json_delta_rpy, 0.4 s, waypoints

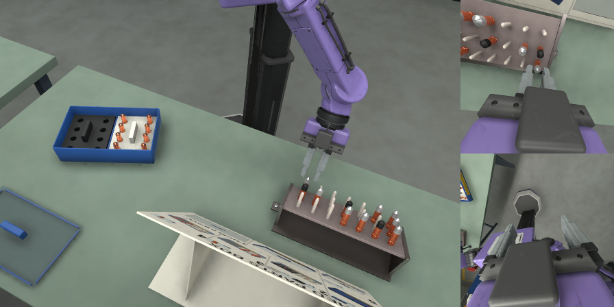R 353 -234 1441, 0 0 -100, 0 -100 0, 94. L 37 668 945, 32 39 -86, 77 -64 -1, 21. Base. Camera 359 1046 1587, -19 -59 -79, -97 26 4

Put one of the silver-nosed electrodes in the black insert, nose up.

{"right": {"position": {"x": -0.1, "y": -0.4, "z": 0.1}}, "left": {"position": {"x": 7.7, "y": 9.0, "z": -20.7}, "rotation": {"roll": 0.1, "pitch": 0.0, "yaw": 0.1}}}
